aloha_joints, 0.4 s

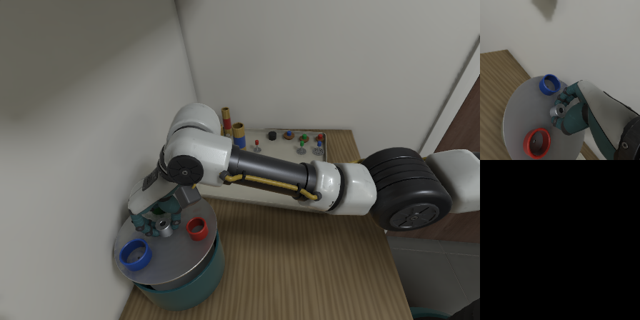R joints 77 8 43 10 -76 -10, 755 -296 926, 0 1 -100, 100 8 0, 21, tips 15 29 124, 23 64 125, 5 65 125, -10 43 56, -22 42 51. Torso joints 240. Base. Camera 595 -15 1325, -1 -75 -67, -99 9 -9
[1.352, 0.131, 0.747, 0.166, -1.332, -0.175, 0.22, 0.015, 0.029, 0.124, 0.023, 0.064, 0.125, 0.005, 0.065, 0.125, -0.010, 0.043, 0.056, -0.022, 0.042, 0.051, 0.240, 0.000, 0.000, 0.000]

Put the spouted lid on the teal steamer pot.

[1.335, 0.132, 0.745, 0.168, -1.314, -0.177, 0.06, 0.017, 0.058, 0.113, 0.021, 0.049, 0.119, 0.006, 0.050, 0.119, -0.010, 0.044, 0.056, -0.021, 0.042, 0.051, 0.240, 0.000, 0.000, 0.000]
